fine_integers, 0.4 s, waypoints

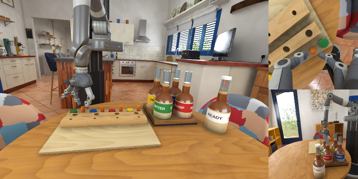R 303 -335 70, -4 0 -100, -98 -17 4, 35, tips 0 -31 175, 30 125 157, 0 28 178, -30 125 157. Camera 936 -707 348, -58 77 -26, 79 61 5
30265,-33486,7006,23882,-20014,-398,3537,0,-3096,17545,3034,12459,15694,0,2771,17801,-3034,12478,15662

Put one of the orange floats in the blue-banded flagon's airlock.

30312,-33475,5301,24047,-19847,-246,2273,0,-2502,17542,3034,12466,15686,0,2005,17800,-3034,12377,15732
